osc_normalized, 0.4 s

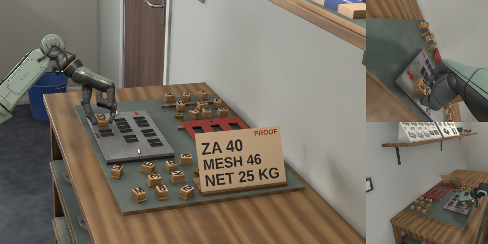R 449 -65 53, -7 -49 -87, 98 -20 4, 16, tips 20 32 148, 20 80 150, 8 54 76, -13 52 67. Base. Camera -223 -1646 819, 47 78 -41, 87 -50 5

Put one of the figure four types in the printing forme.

[0.004, 0.001, 0.076, 0.000, 0.000, 0.000, 0.49, -0.001, -0.052, 0.000, -0.005, 0.052, 0.000, 0.000, -0.004, 0.057, 0.000, -0.017, 0.060, 0.000, 0.000, 0.000]
